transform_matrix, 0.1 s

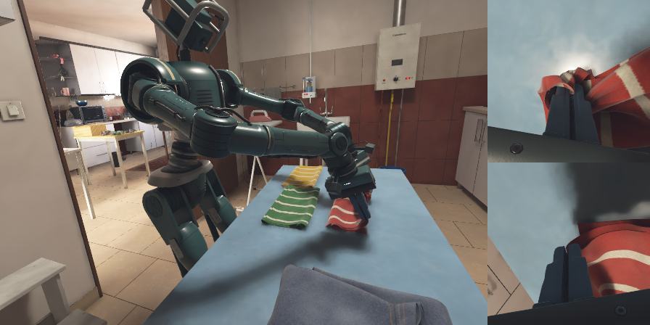R 612 -111 856, 40 12 -91, -92 6 -40, 3. L 618 97 848, 42 1 -91, -64 -70 -30, 2. Base. Camera 574 -763 1172, -40 88 -25, 91 40 -8
right matrix: -0.003 -0.915 0.403 0.612 -0.991 0.057 0.123 -0.111 -0.135 -0.399 -0.907 0.856; gripper: 0.003
left matrix: 0.642 -0.643 0.418 0.618 -0.711 -0.703 0.010 0.097 0.287 -0.304 -0.908 0.848; gripper: 0.002
base: 0.000 0.000 0.000

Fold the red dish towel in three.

right matrix: -0.002 -0.914 0.405 0.619 -0.991 0.057 0.123 -0.111 -0.136 -0.401 -0.906 0.849; gripper: 0.005
left matrix: 0.643 -0.644 0.414 0.625 -0.711 -0.704 0.010 0.097 0.285 -0.301 -0.910 0.841; gripper: 0.001
